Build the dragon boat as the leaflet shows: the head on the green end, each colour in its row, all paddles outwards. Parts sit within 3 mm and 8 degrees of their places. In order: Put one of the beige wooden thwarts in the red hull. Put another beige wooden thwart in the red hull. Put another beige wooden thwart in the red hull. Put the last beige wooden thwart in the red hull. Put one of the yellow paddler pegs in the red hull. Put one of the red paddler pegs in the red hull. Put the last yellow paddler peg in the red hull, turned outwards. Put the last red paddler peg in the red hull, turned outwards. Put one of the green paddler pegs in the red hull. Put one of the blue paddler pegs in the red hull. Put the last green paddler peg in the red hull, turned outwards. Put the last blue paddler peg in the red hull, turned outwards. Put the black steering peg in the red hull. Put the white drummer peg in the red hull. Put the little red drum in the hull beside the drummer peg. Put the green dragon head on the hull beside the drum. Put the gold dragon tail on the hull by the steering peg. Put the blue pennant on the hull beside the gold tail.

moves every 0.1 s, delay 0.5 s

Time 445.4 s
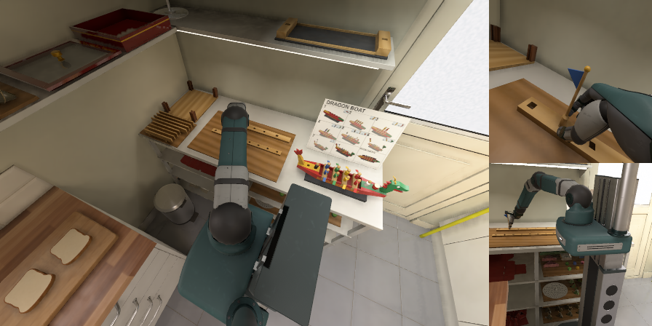C555 R483699480474593525536486592014t515526624i515567626m507544574e489602368 E435555

hold
Rt500505500i500495500
hold
Rt500505500i500494500
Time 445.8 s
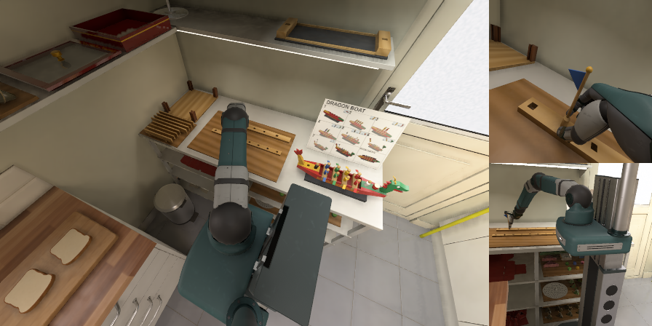C555 R483699480474593524536486592014t515526624i515567626m507544574e489603369 E435555

Rt500505500i501494500
Rt500504500i501494500
Rt500505500i501494500
Rt500503499i500496499
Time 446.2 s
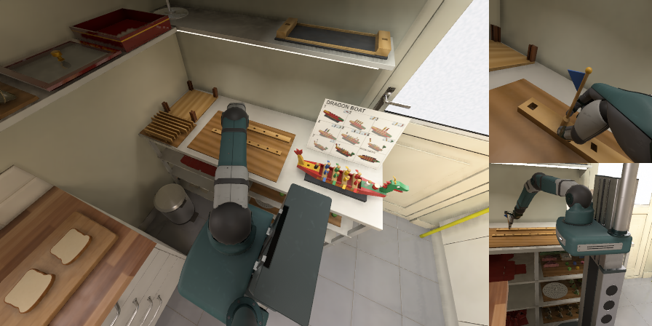C555 R483699480474593524536486592009t515530625i515564626m507544574e489603369 E435555

Rt500507498i500493497m500500498
Rt500508497i501492496m500500497
Rt501510497i502491497m500500497
Rm500500497
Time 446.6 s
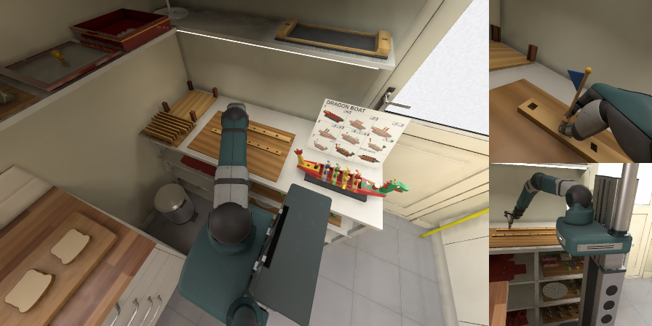C555 R483699480474593525536486592004t515533625i516559626m506544574e489603369 E435555

Ri501491498m500500497
Rm500500497
hold
Rm500500497
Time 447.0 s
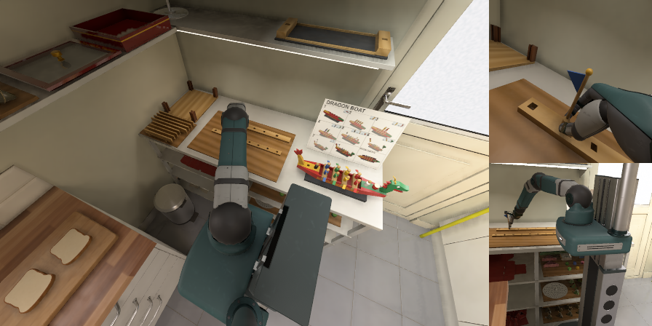C555 R483699480474593524536486592003t515534624i516558625m507544572e489603369 E435555

R500498500
R500493500
R500488499m500500497
R499484497
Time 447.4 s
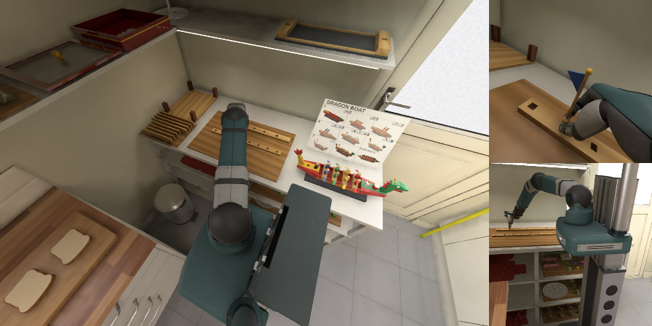C555 R483699480474593524536486592003t515534624i516558626m507544568e489603369 E435555

R498481493
R496480480500499500500m500501498
R494482466
R492485455500499500500
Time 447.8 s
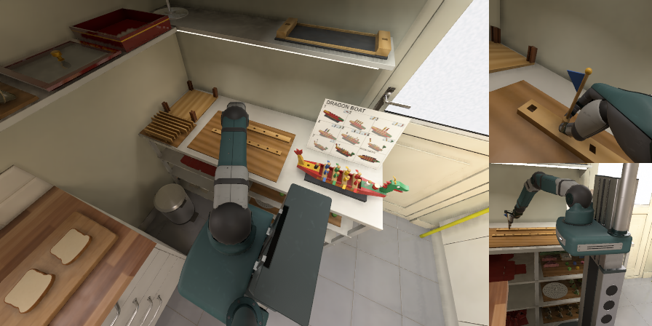C555 R483696480474593525536486592003t515534624i516558626m507544566e489601368 E435555

R490489450
R489491448499498500500
R489491447499498500500
R489491448499498500500
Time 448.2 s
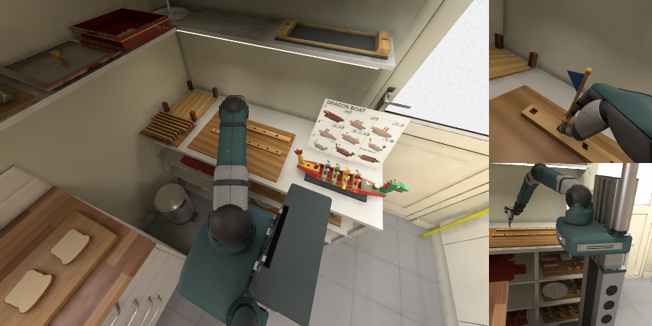C555 R482688472474593525536485592003t515534624i516558626m507545563e488587365 E435555

R489492448499498500500
R489492450499498500500
R490493454499498501500
R492494462
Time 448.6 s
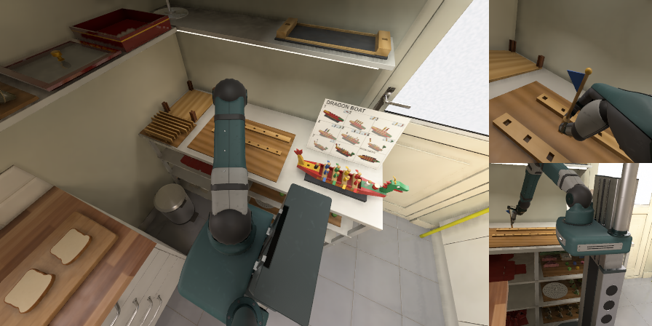C555 R478684450473593525534485593003t515534624i516558626m507545562e486569357 E435555

R493496470499499500500
R495497480499499500500
R496498488499499500500
hold
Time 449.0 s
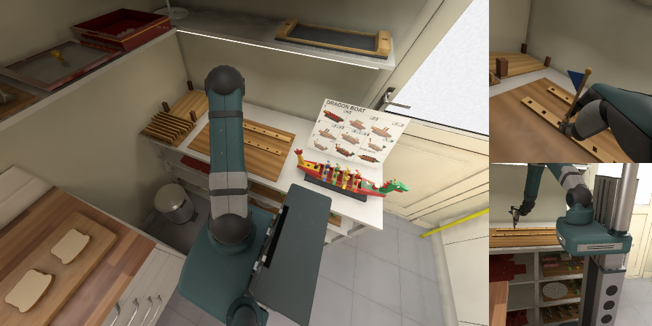C555 R474680429472593524531485594003t515534624i516558626m507545562e485558349 E435555

R499500499
hold
hold
hold
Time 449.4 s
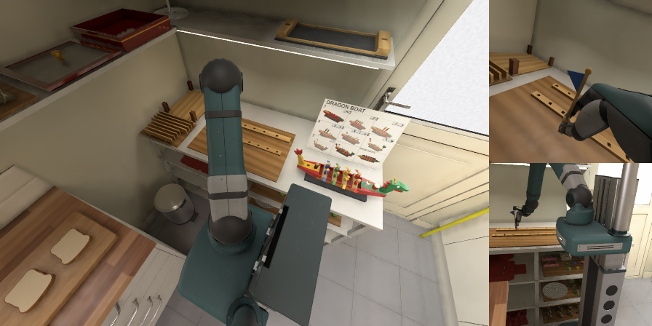C555 R472678419471593523530486594003t515534624i516558626m507545562e484553345 E435555

B495500500
B488500500
B479500500
B471500500
B464500500
B457500500
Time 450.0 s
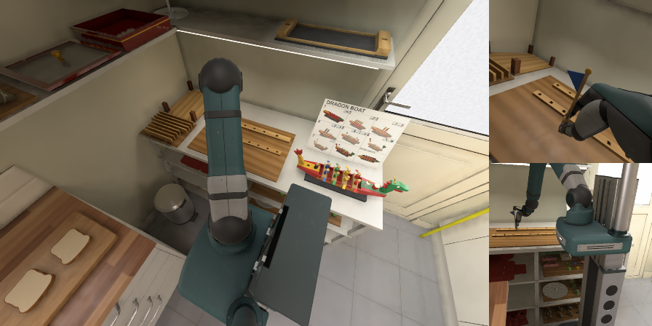C555 R471678419471593523530486595003t515534624i516558626m507545562e484553344 E435555

B451500500
B445500500
B440500500
B435500500
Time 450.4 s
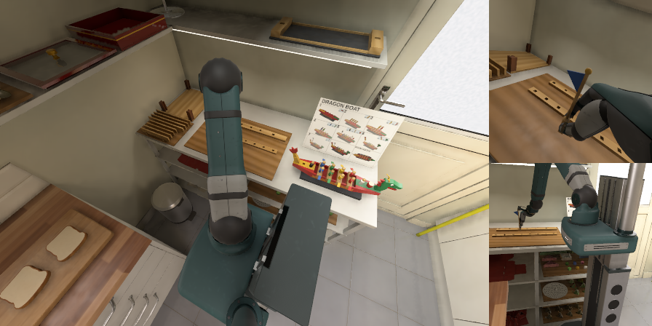C555 R472678419472593522530486595003t515534624i516558626m507545562e486553343 E435555

B432500500
B431500500
B430500500
B429500500
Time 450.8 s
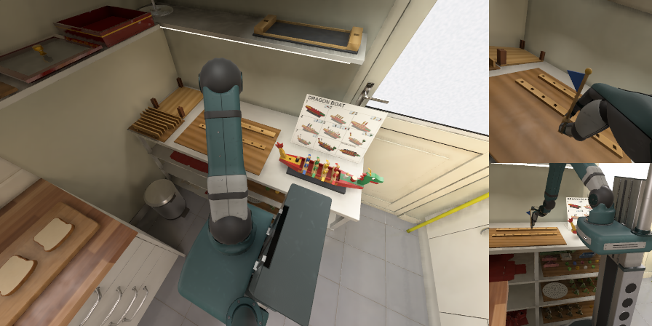C555 R472678419471593523530486595003t515534624i516558626m507545562e487553343 E435555

B430500500
B432500500
B434500500
B438500500
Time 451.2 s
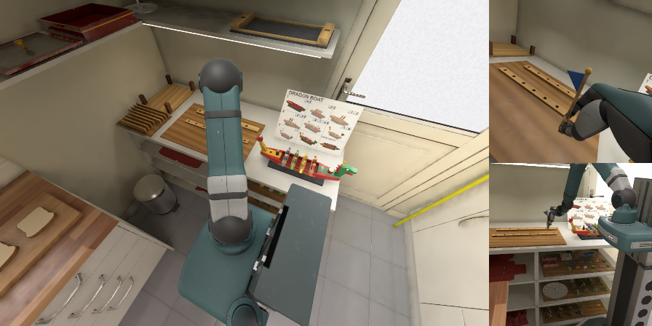C555 R471678419471593523530486595003t515534624i516558626m507545562e487553343 E435555

B443500500
B448500500
B454500500
B461500500
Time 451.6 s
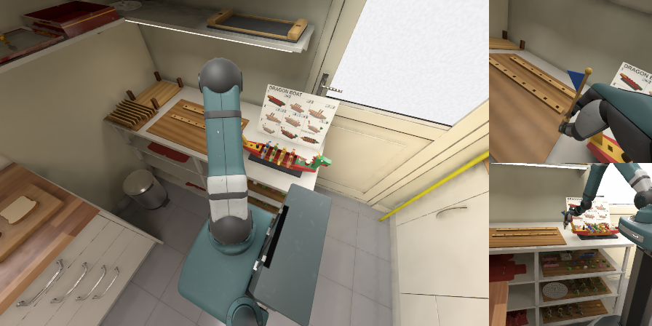C555 R471678419471593523530486595003t515534624i516558626m507545562e487553343 E435555

B468500500
B476500500
B484500500
B492500500
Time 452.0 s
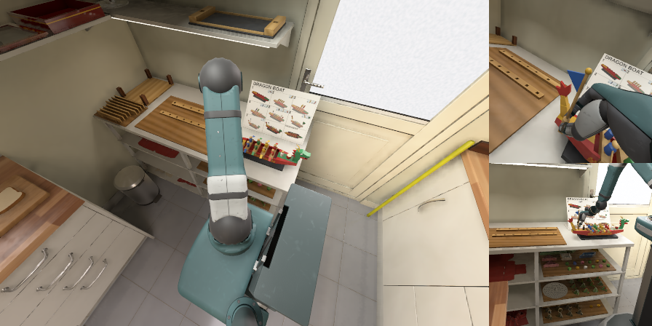C555 R471678419471593523530486595003t515534624i516558626m507545562e485553343 E435555

hold
hold
hold
hold
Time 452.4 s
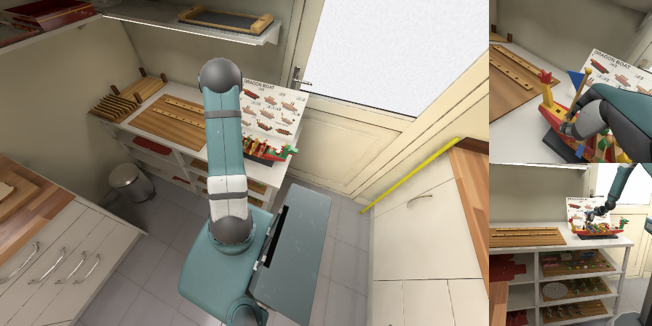C555 R471678419471593523530486595003t515534624i516558626m507545562e484553344 E435555

hold
hold
R499501506
R497501514500501501500
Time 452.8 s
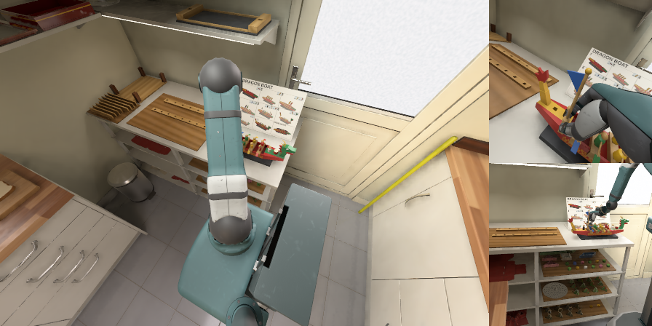C555 R471678419471593523530486595003t515534624i516558626m507545562e484553344 E435555

R495502525500502503500
R494503533500503504500
R494504533500502504500
R495504528501502503500
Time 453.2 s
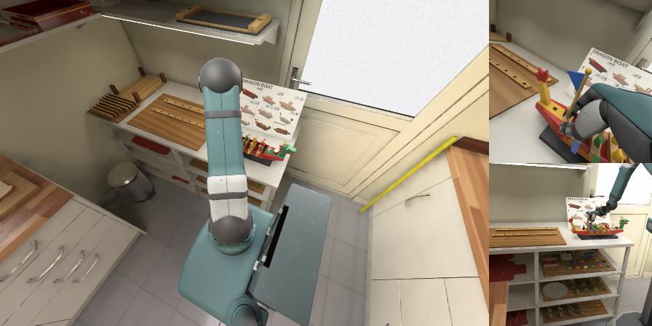C555 R471678419471593523530486595003t515534624i516558626m507545562e484554345 E435555

R496505520
R498507512501501501500
R499508506
R500507502
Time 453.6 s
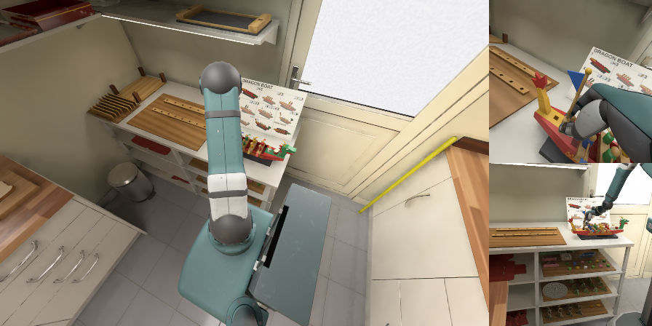C555 R469680430468592523533488594003t515534624i516558626m507545562e483559350 E435555

R500504500
hold
hold
hold
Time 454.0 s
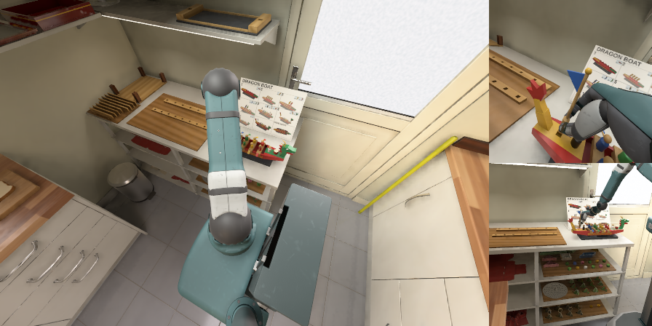C555 R467682438466591524535488593003t515534624i516558626m507545562e482564353 E435555

hold
hold
hold
R500501500
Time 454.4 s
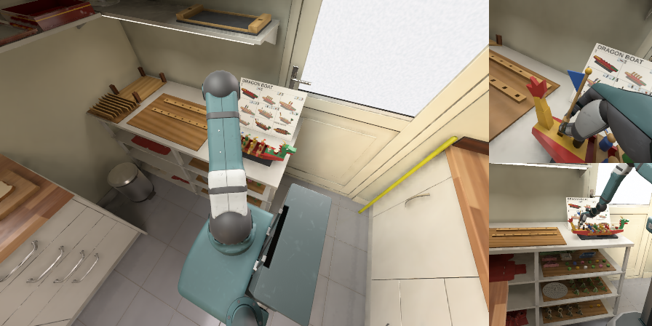C555 R467684438466591525535488593003t515534624i516558626m507545562e482565354 E435555

R501503499500501501500
R501506499
R500508499500500500500
R500505500
R500502500
R500500500
hold
R500500500
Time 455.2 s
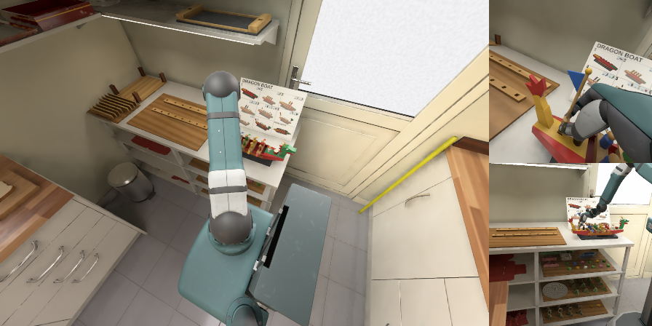C555 R468686438465590525536488593003t515534624i516558626m507545562e482566355 E435555

R500503500
R499506500
R499507500
R500505500
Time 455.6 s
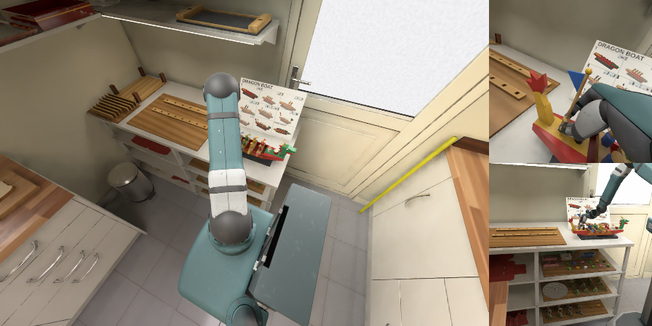C555 R467687438466590525536488593003t515534624i516558626m507545562e482567355 E435555

R500502500
hold
R500501500
hold
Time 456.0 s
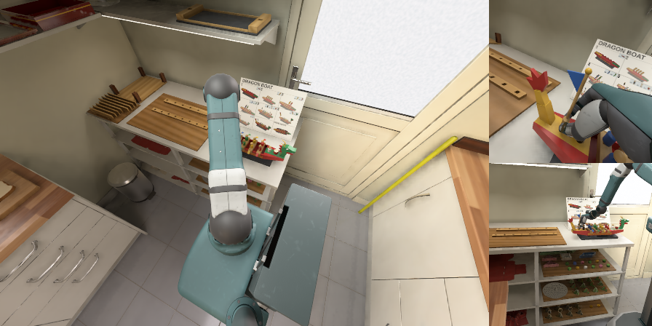C555 R467689438466590525536488593003t515534624i516558626m507545562e482568356 E435555

Rt501507499i501493498
Rt500502499i500498499
Rt500499500i500501500
Rt500497500i500503500
Rt500495500i499505500
Rt500494499i499507499m500499505
Rt500498500i500505500m500499504
Ri500502500m500499507
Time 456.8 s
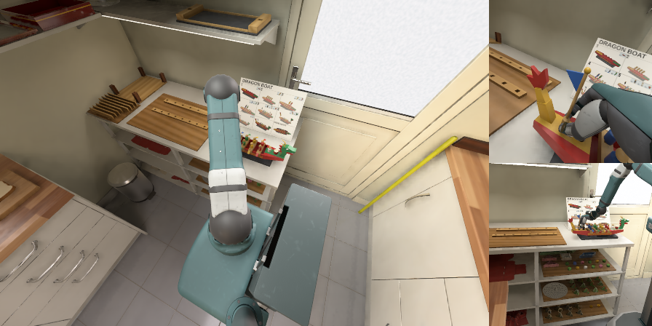C555 R467689438466590525536488593005t515533625i516559626m507545562e482569356 E435555

R500498500
R503492498t500501500m499501504
R506484494500501500500m499501503
R506474488m500500502
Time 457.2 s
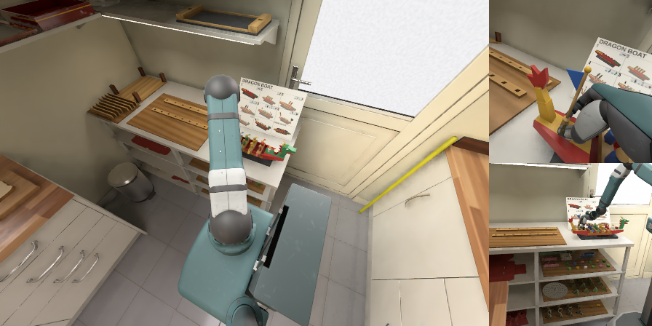C555 R467689438466590525536488593012t515527624i515565625m507544566e482569356 E435555

R505468485m500500502
R503478490m500500502
hold
Rm500499501
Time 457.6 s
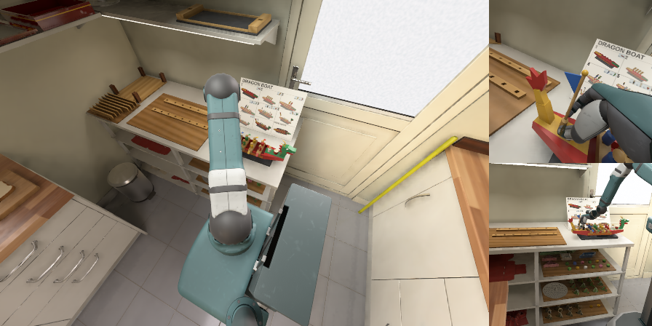C555 R469686437466590525536488592012t515529625i515565626m506544571e482566354 E435555

hold
R499496497t500495500i500505500
R497480487t500483500i500517500
R496464476500499500500t500478500i500522500
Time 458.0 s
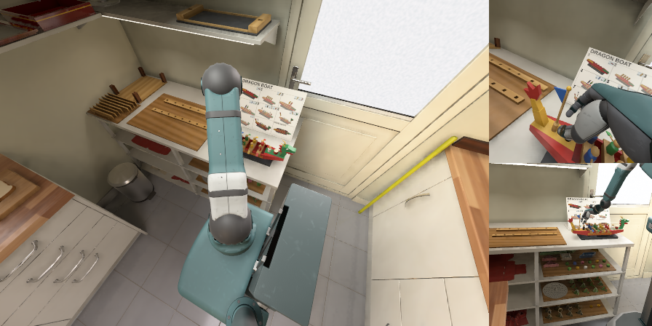C555 R470677433466591526537488592011t515529625i515565626m506544574e483558349 E435555

R495458470500498500500
R493459471
R493467476499498500500
R494474481
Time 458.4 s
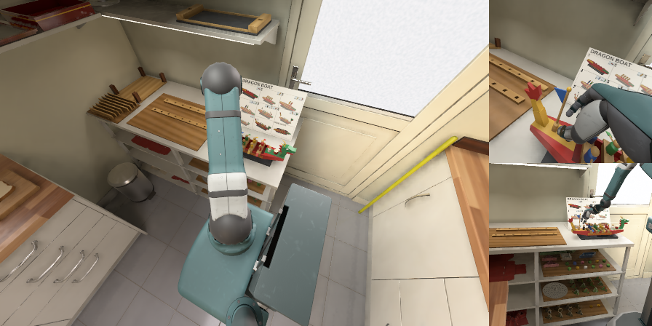C555 R469674431466590525536488592020t515523625i515572626m506543574e483555345 E435555

R496482487
R497489493500499500500
R498496497
hold
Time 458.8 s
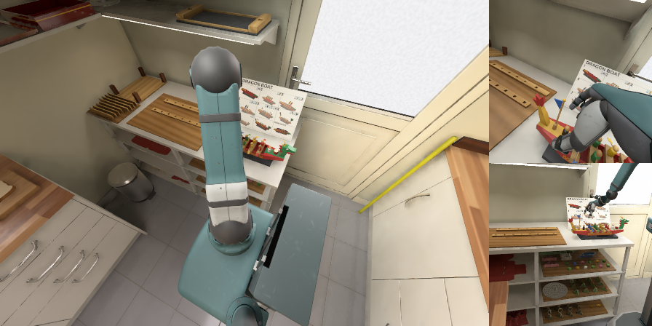C555 R467657419465590525534488593045t515506625i515588626m506543574e483541329 E435555

hold
hold
hold
hold
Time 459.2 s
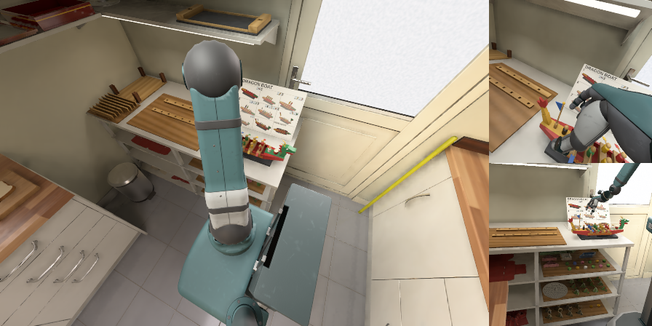C555 R466651415465591524533488594045t515506624i515588626m506543574e484537323 E435555

hold
hold
hold
hold
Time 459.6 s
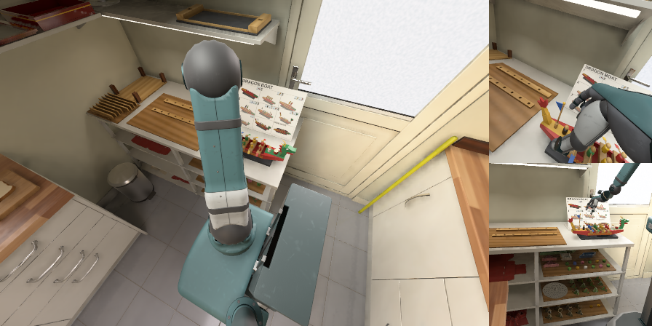C555 R466651415465591524533488594045t515506625i515588626m506543574e483537323 E435555

hold
hold
hold
hold
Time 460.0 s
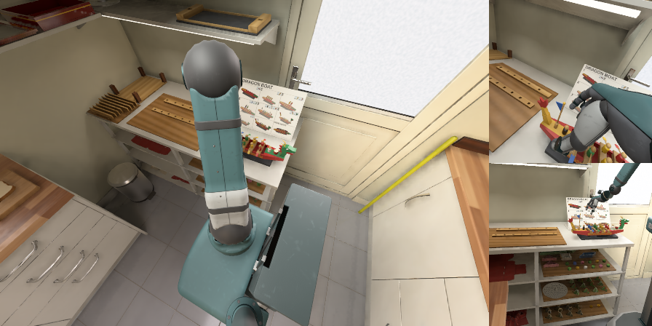C555 R466651415465591524533488594045t515506624i515588626m506543574e483537323 E435555

done
